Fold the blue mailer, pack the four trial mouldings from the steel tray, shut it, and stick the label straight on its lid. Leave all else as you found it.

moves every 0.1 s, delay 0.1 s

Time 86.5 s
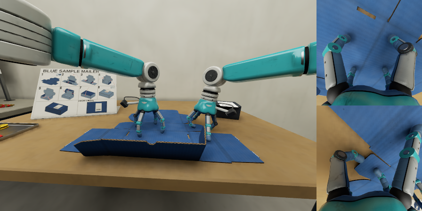C515 R542550352483598502402482508033t500477610i595500609m500523611r404500609e594486295 L489549349500600499410500543106t500559623i560500623m500440623r440500622e440482298 E500514

Rt500500502 Lm500501501
hold
R498500499500500505500e505500498
R499498499501500512500
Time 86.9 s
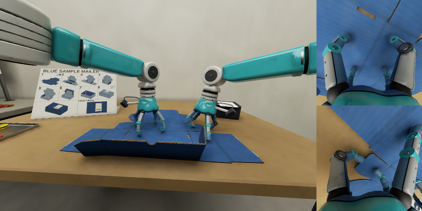C515 R542550352478598502403478508034t500476611i595500609m500523611r404500609e595486294 L489549349500600500410500543106t500559623i560500623m500440623r440500623e440482298 E500514

R500497499501500518500
R500497499501500521500
R500498499502500521500t500501500 Lm500502501
R499498499502500521500
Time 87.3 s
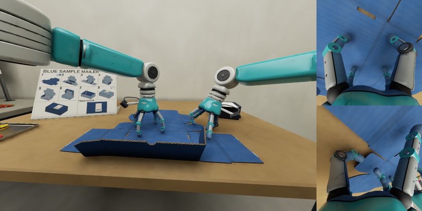C514 R542548353456590504411456508034t500476612i595500609m500523611r404500609e604490290 L489549350500600500410500543106t500559623i560500623m500440623r440500623e440482299 E500514

R498497499501499521500t500501500 Lm500502500
R497495499501499520500
R495491499501500517500
R492487500501500513500
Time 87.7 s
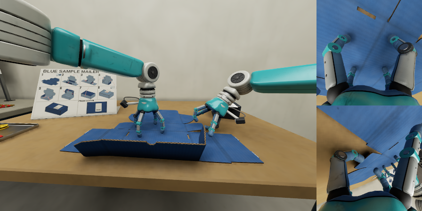C515 R542544352433574506426433506034t500475611i595500609m500523611r404500609e609497285 L489549349500600500410500543106t500559623i560500623m500440623r440500623e440482298 E500514

R491487500501500509500
R492493500t500503501
Rt500502500
Rt500502499
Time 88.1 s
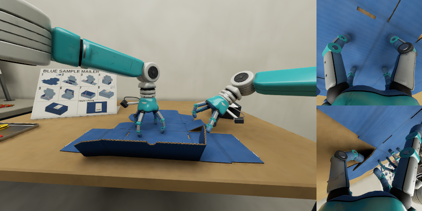C515 R540542352429571506430429506033t500477612i595500609m500523611r404500609e610498285 L489549349500600500410500543106t500559623i560500623m500440623r440500623e440481298 E500514

hold
R499498500500500499500 Lm500503501
R498498500500500497500t500501499
R495495501500500496500e497490505
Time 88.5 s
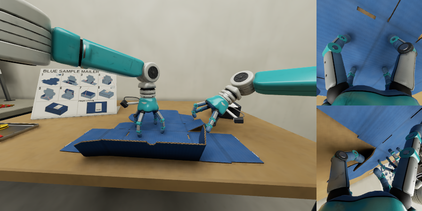C515 R539541352431572506428431506032t500478611i595500609m500523611r404500609e610497285 L489549349500600500410500543106t500559623i560500623m500440623r440500623e440481298 E500514

R490491501499500496500
R485487501499500495500
R482487501500500495500t500500499
R480488502500500496500
